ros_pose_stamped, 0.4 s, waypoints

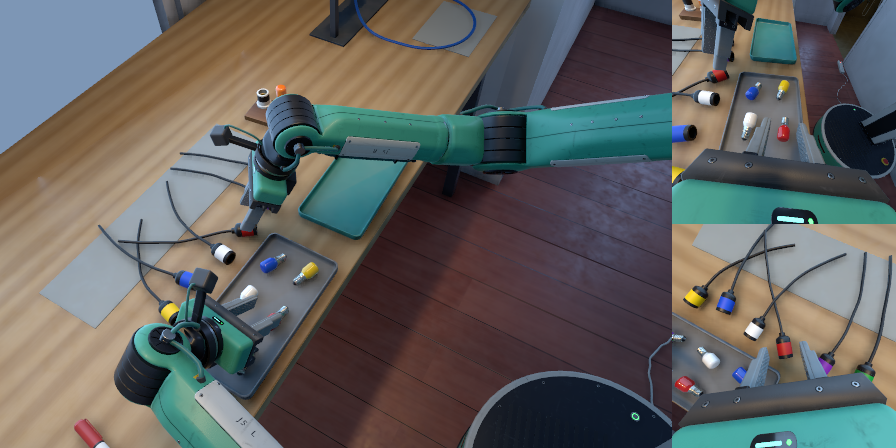R 791 -82 859, 40 19 -90, 44 -90 0, 45. L 689 89 862, -24 -76 -60, -95 31 0, 39. Camera 457 411 1578, 20 -57 -80, -95 -33 0
right_pose: {position: {x: 0.7905, y: -0.0820, z: 0.8590}, orientation: {x: -0.950, y: -0.218, z: -0.220, w: 0.049}}
right_gripper: {position: 0.0455}
left_pose: {position: {x: 0.6890, y: 0.0894, z: 0.8624}, orientation: {x: 0.526, y: -0.724, z: 0.263, w: 0.360}}
left_gripper: {position: 0.0387}

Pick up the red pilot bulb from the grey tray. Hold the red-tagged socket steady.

right_pose: {position: {x: 0.7916, y: -0.0809, z: 0.8512}, orientation: {x: -0.950, y: -0.218, z: -0.220, w: 0.049}}
right_gripper: {position: 0.0395}
left_pose: {position: {x: 0.6866, y: 0.0871, z: 0.8552}, orientation: {x: 0.520, y: -0.729, z: 0.260, w: 0.363}}
left_gripper: {position: 0.0327}
